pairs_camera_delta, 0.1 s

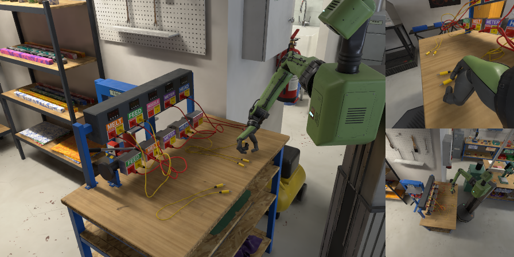R 269 122 1507, 19 96 -19, -96 15 -22, 12, tips 17 28 106, 18 66 108, 6 44 74, -10 40 66. Base. Camera 855, -3 -88 -47

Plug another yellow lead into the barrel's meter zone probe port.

position x=+0 y=+0 z=+0 grip=+1 thumb thumb_x=+0 thumb_y=+0 thumb_z=+0 index index_x=+0 index_y=+1 index_z=+0 middle middle_x=+0 middle_y=+0 middle_z=+0 ring ring_x=+0 ring_y=+0 ring_z=+0 | base forward=+0 left=+0 turn_left=+1.9
